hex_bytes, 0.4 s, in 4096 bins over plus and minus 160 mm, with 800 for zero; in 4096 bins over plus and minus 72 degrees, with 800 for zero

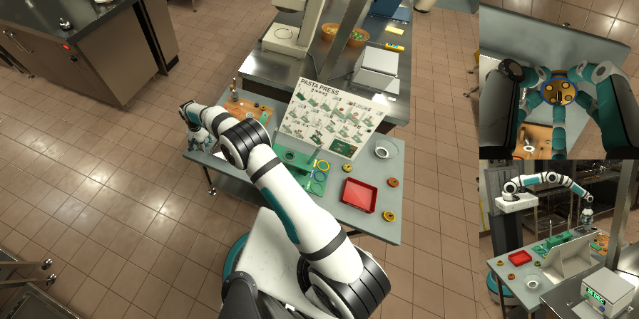R -195 831 530, 0 100 0, -44 0 90, 43, tips 0 -29 146, 28 -9 146, 17 24 146, -17 24 146, -28 -9 146. Base. Camera 889, 0 88 47, 100 0 0

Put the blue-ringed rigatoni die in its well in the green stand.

61853C4F47F580385BD2F800800800800800800800800800800800800800800800800800800
